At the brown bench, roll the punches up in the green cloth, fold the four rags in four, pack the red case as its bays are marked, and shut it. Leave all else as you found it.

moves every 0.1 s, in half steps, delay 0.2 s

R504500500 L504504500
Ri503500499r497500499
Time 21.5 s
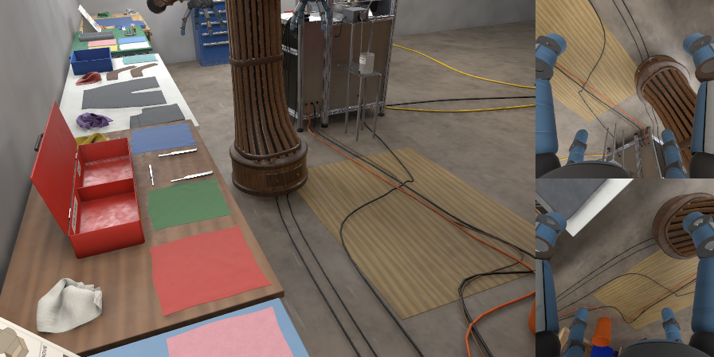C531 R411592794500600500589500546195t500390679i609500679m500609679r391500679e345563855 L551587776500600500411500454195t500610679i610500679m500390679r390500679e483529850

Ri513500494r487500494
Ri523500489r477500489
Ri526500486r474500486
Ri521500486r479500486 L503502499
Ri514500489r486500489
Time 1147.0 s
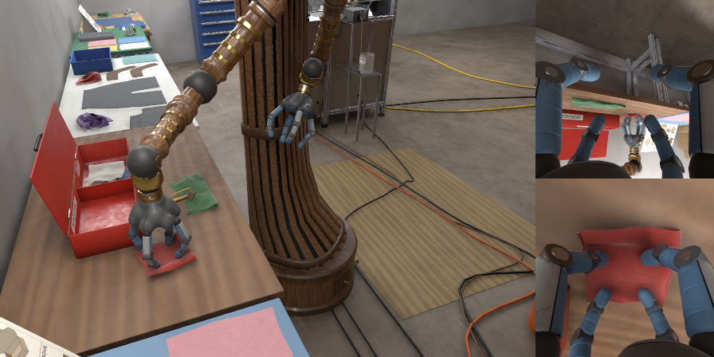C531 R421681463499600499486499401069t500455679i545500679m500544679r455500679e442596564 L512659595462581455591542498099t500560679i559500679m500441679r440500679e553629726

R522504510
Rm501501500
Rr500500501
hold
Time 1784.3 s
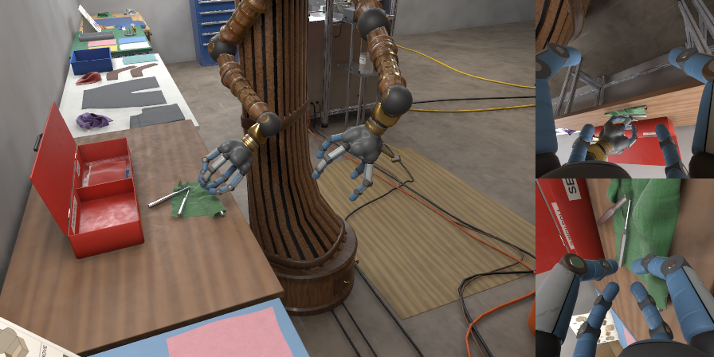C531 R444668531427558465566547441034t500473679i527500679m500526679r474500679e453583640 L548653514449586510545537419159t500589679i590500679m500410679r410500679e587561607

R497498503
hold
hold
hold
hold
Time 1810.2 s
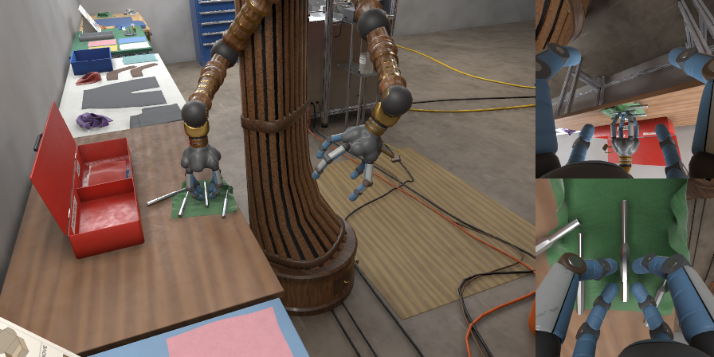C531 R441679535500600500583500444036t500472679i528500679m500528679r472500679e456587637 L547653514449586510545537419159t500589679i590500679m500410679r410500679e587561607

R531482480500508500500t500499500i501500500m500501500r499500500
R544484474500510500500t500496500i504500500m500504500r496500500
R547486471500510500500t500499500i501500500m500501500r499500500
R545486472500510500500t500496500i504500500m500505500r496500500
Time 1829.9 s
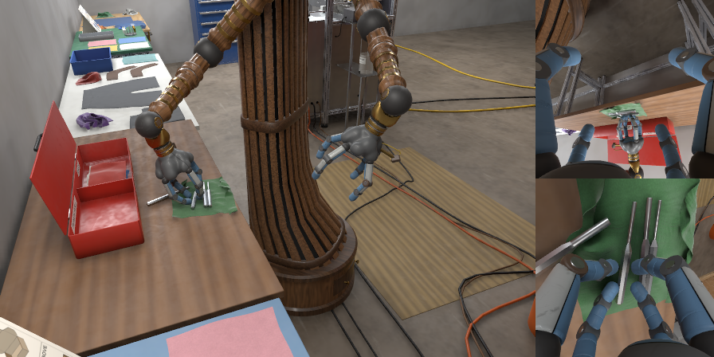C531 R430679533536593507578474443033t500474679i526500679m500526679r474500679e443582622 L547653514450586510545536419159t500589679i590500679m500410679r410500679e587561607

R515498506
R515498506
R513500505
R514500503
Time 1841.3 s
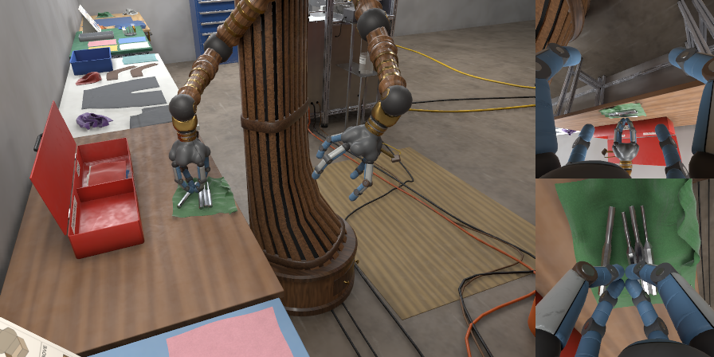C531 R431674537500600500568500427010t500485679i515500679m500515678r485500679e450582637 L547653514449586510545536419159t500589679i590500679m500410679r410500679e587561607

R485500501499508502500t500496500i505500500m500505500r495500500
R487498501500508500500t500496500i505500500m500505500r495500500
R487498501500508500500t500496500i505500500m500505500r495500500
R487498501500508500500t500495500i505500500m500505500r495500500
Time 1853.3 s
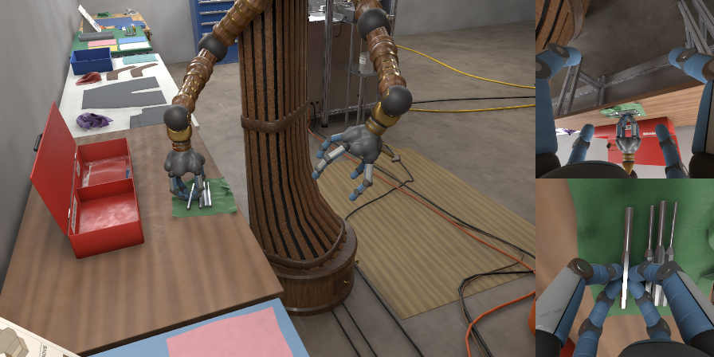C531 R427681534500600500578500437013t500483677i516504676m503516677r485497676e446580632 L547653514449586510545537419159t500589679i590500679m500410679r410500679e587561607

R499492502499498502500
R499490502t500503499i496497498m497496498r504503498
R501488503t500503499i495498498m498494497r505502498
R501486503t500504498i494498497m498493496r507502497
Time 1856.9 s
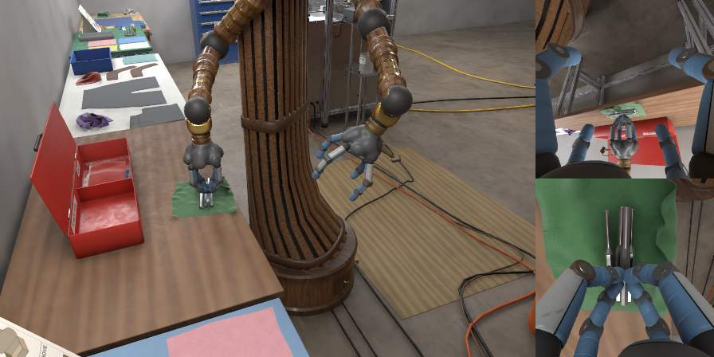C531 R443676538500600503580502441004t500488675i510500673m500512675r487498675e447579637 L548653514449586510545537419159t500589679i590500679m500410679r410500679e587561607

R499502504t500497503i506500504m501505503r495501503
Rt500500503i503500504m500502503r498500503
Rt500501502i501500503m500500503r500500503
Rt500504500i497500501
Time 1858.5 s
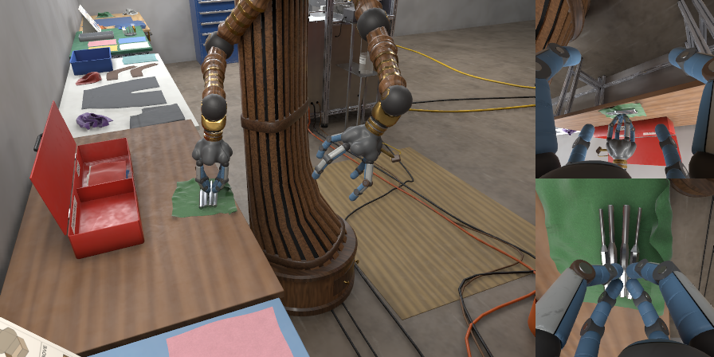C531 R446675538485599498580511441017t500481679i518500679m500518679r482500679e451581641 L548653514449586510545537419159t500589679i590500679m500410679r410500679e587561607

R518498498495496526500t500492500i508500500m500508500r493500500
R518498498497496526500i507500500r493500500
R511504500497496518500
R502510501
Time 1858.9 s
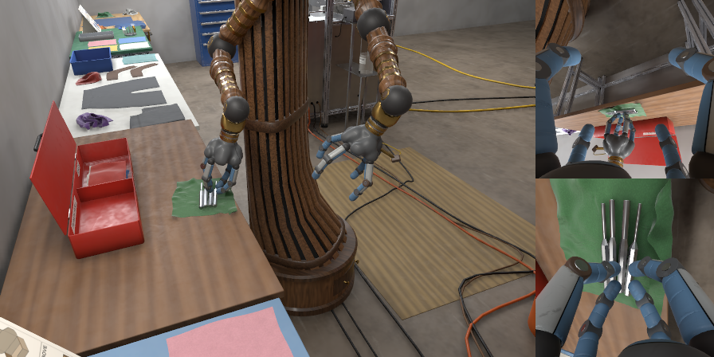C531 R449674537465593493578525442027t500476679i523500679m500523679r477500679e453582641 L547653514449586510545537419159t500589679i590500679m500410679r410500679e587561607

R497512503499500502500
R499512504
R499512504499500502500
R497512503
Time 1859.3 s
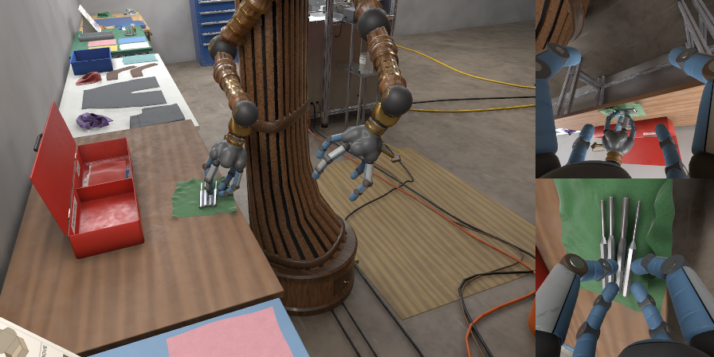C531 R450677537459591492577529443033t500474679i527500679m500526679r473500679e454584640 L547653514449586510545537419159t500589679i590500679m500410679r410500679e587561607

R495508502
R491502501
R487500500
R485498499
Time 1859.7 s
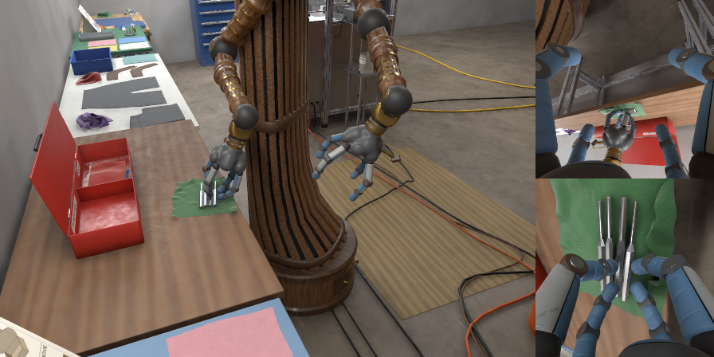C531 R449679537459591492577530443033t500474679i527500679m500526679r473500679e454584639 L548653514449586510545537419159t500589679i590500679m500410679r410500679e587561607

R487498500
R487498500
R491498501
hold
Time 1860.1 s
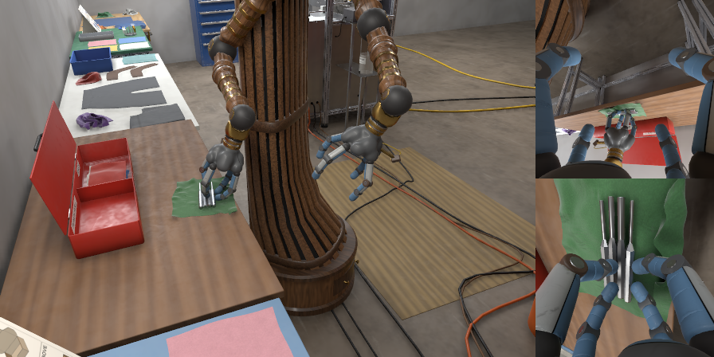C531 R447679536459591492577530443033t500474679i527501679m500527679r473500679e453584639 L547653514449586510545537419159t500589679i590500679m500410679r410500679e587561607

hold
R499490504500500496500
R499480504501500492500i498498500
R501476503502500488500i498498499
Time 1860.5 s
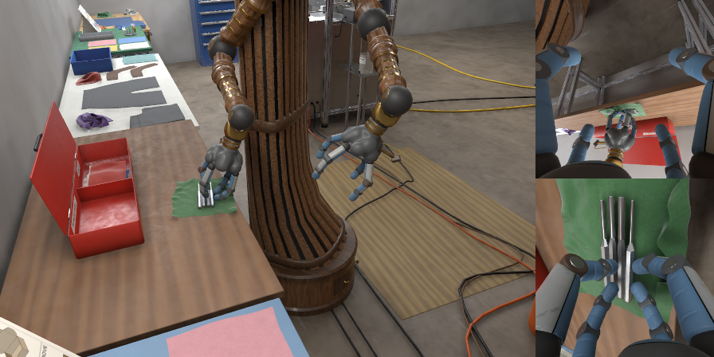C531 R446679536459591492577530443034t500474679i527501679m500527679r473500679e453584639 L548653514449586510545537419159t500589679i590500679m500410679r410500679e587561607

R503476503502500488500i499500500r501500500
R507476509504498484500
R511476515503496480500t500501500m500499500
R515476518505496476500
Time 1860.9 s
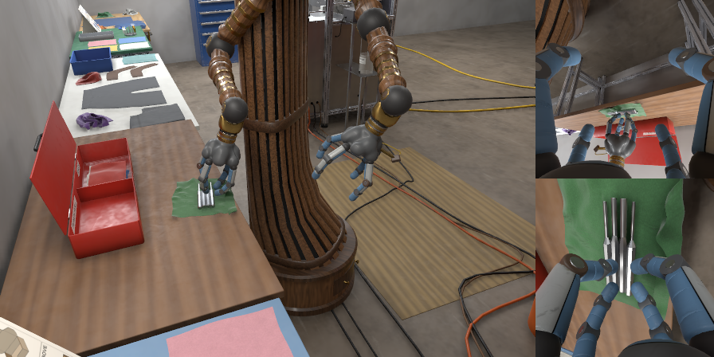C531 R447674536467594493579524444034t500473679i526499679m500527679r473500679e451582640 L547653514449586510545537419159t500589679i590500679m500410679r410500679e587561607

R513476518507496477500i499500500r501500500
R515478516507494477500m500499500
R513478518505496476500t500501500
R513478518504496478500m500499500e510502512
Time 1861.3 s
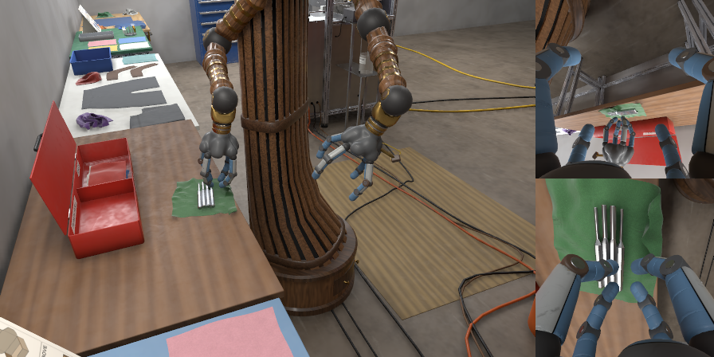C531 R450669540483599497584512447032t500474679i526500679m500526679r474500679e449578643 L547653514449586510545537419159t500589679i590500679m500410679r410500679e587561607

R513480518506496479500e526520512
R508486512503498486500e520518503
hold
hold
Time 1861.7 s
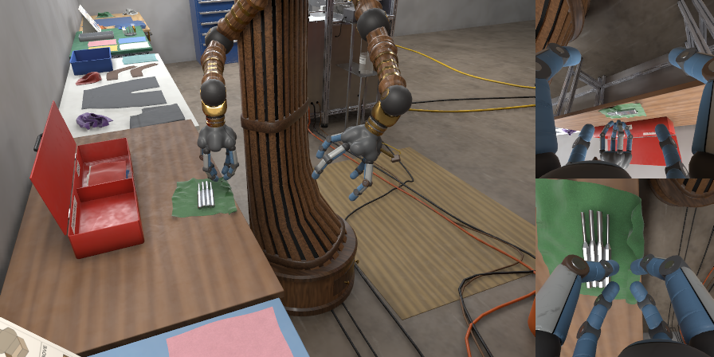C531 R454665543499600500587500450030t500475679i525500679m500525679r475500679e450577646 L547653514449586510545536419159t500589679i590500679m500410679r410500679e587561607

hold
R499500502
Rt500497500i502500500m500502500r498500500
R503500503m500503500
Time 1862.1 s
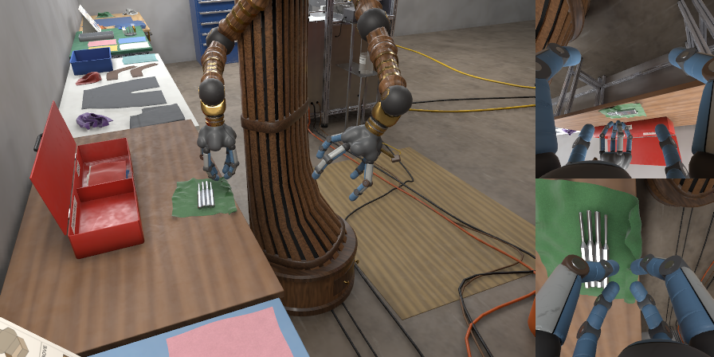C531 R454665543500600500587500450030t500475679i525500679m500525679r475500679e451578646 L547653514449586510545537419159t500589679i590500679m500410679r410500679e587561607

hold
R503500503t500497500i504500500m500504500r496500500
R503502503i503500500m500502500r497500500
R503502503t500495500i506500500m500505500r494500500
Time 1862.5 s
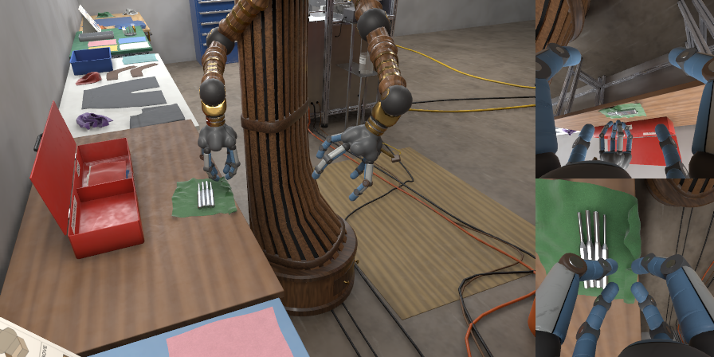C531 R454665543500600500587500450036t500472679i527500679m500527679r473500679e451578646 L547653514449586510545537419159t500589679i590500679m500410679r410500679e587561607

R503500503t500498500i502500500m500502500r498500500
R503500503499500502500t500495500i506500500m500506500r494500500
R503500503t500498500i502500500m500503500r498500500
R505500504t500494500i506500500m500507500r494500500
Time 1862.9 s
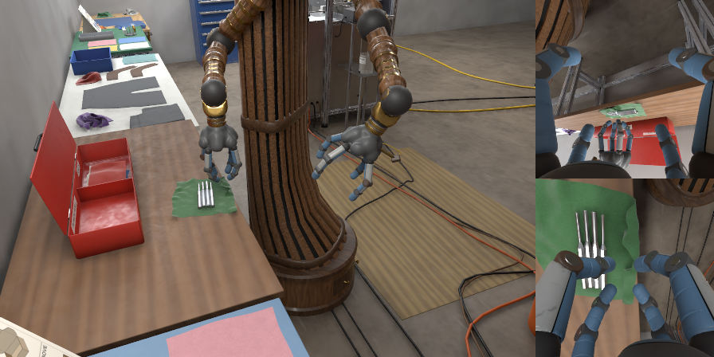C531 R455665543500600500587500450044t500468679i532500679m500531679r468500679e452578646 L547653514449586510545537419159t500589679i590500679m500410679r410500679e587561607

R505502504t500498500i502500500m500502500r498500500
R503502503t500493500i507500500m500507500r493500500
R503500503t500498500i503500500m500502500r497500500
R503500503t500494500i507500500m500507500r493500500
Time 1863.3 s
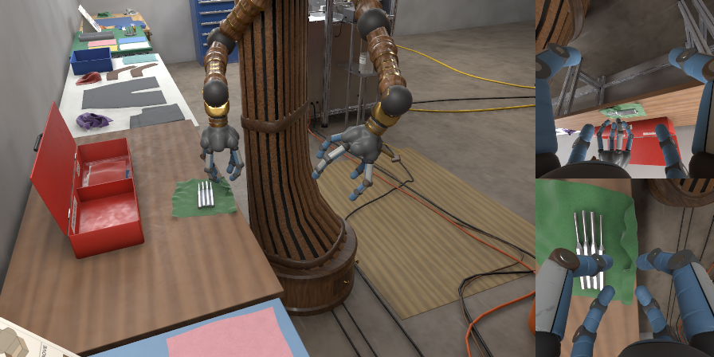C531 R456666544499600500587501450054t500463679i536500679m500537679r464500679e452578647 L547653514449586510545537419159t500589679i590500679m500410679r410500679e587561607

R503500503t500498500i502500500m500502500r498500500
R503500503t500493500i507500500m500507500r493500500e493496495
R503500503499502502500t500498500i502500500m500502500r498500500e485490494
R503500503t500494500i507500500m500507500r493500500e488492493
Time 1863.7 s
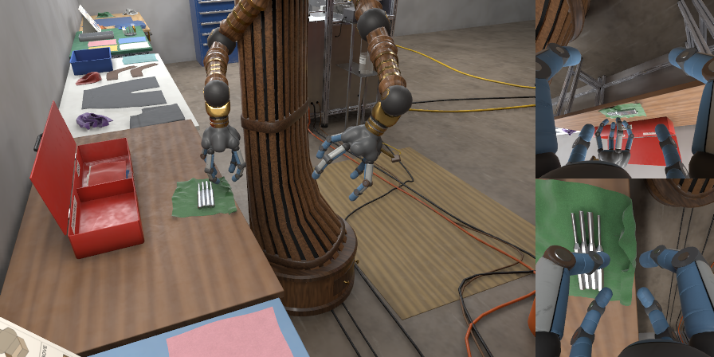C531 R457666544499600500587501450065t500458679i542500679m500542679r458500679e452579647 L547653514449586510545537419159t500589679i590500679m500410679r410500679e587561607

R503500503t500498500i502500500m500502500r498500500
R505502504t500493500i507500500m500507500r493500500
R505502504t500498500i502500500m500502500r498500500
R503500503t500494500i507500500m500507500r493500500
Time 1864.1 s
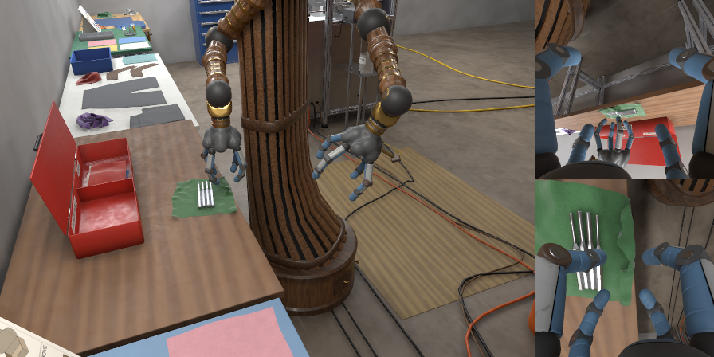C531 R458666544498600500586501449075t500452679i547500679m500547679r453500679e450577647 L547653514449586510545537419159t500589679i590500679m500410679r410500679e587561607

R503500503t500498500i502500500m500502500r498500500
R503500503t500493500i507500500m500507500r493500500
R503500503t500498500i502500500m500502500r498500500
R503500503499500502500t500494500i507500500m500507500r493500500
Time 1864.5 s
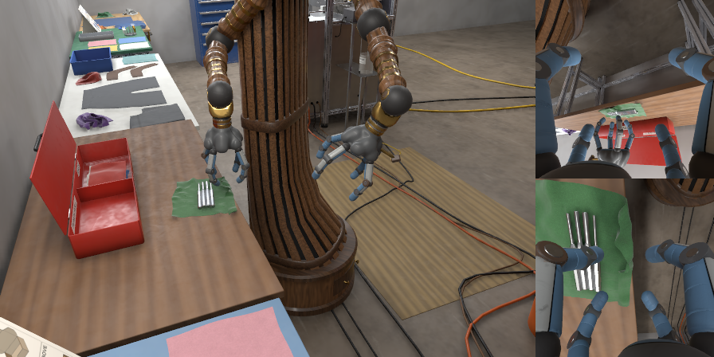C531 R459667544498600500586501449086t500447679i553500679m500553679r447500679e451577647 L547653514449586510545537419159t500589679i590500679m500410679r410500679e587561607

R503502503t500499500i502500500m500502500r498500500
R505502504t500494500i507500500m500507500r493500500
Rt500498500i502500500m500502500r498500500
R503500503t500493500i507500500m500507500r493500500
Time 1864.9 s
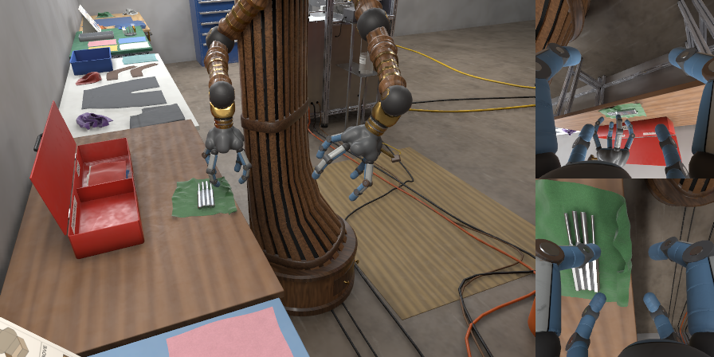C531 R459667544497600499586502449096t500442679i558500679m500558679r442500679e451577647 L547653514449586510545537419159t500589679i590500679m500410679r410500679e587561607

R502500505t500498500i502500500m500502500r498500500
R503500503t500494500i507500500m500507500r493500500
R503500503t500498500i502500500m500502500r498500500
R505502504t500493500i507500500m500507500r493500500
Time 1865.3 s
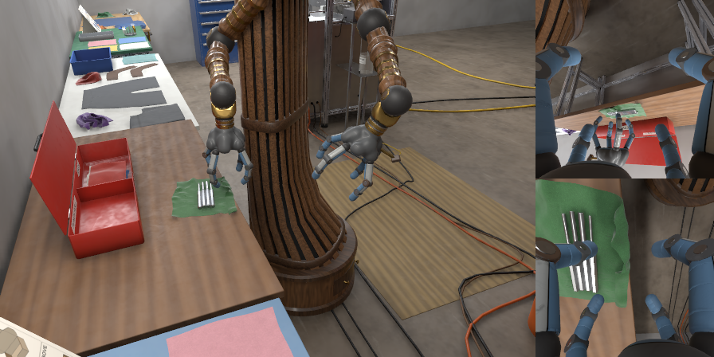C531 R460668545497600499586502449107t500437679i563500679m500563679r437500679e451577647 L547653514449586510545537419159t500589679i590500679m500410679r410500679e587561607

R503502503499502502500t500494500i506500500m500506500r494500500
R501500503i506500500r494500500
R501498503500500500500
hold
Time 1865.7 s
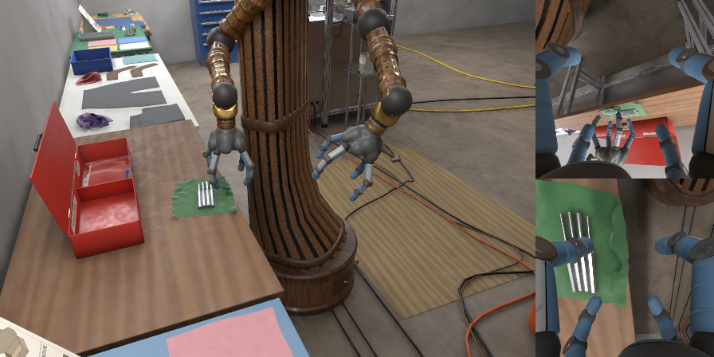C531 R461668545497600499586503449121t500429679i570500679m500570679r430500679e452578647 L547653514449586510545537419159t500589679i590500679m500410679r410500679e587561607

Rm500501500
Rt500497500i503500500m500503500r497500500
R500500504m500504500e491496495
R503500503m500503500e483490494
R504502501t500496500i504500500m500504500r496500500e489494494
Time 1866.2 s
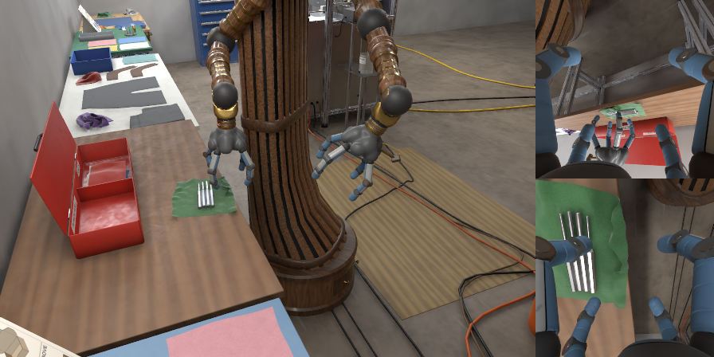C531 R461668545497600499586503449126t500427679i573500679m500573679r427500679e452578647 L547653514449586510545537419159t500589679i590500679m500410679r410500679e587561607

R504506501t500497500i503500500r497500500e498502495
R506508502t500495500i505500500m500505500r495500500
R506506502t500497500i503500500m500503500r497500500
R506506502499502502500t500495500i506500500m500506500r494500500
